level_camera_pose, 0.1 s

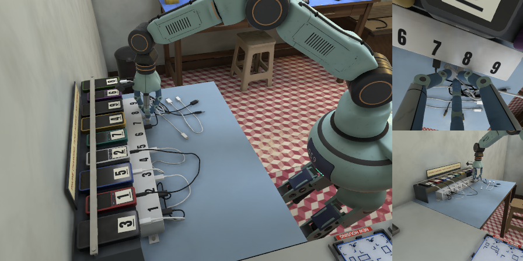R -164 611 797, -5 100 -5, -6 4 100, 11, tips 0 -22 148, 9 3 147, -9 3 147. Base. Camera 672, 0 66 75, 100 0 0
R459653449495600495494504600011t500500500i500500500m500500500 B500500500

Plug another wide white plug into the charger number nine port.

R460651450496599485493514599004t500507498i498499499m502500499
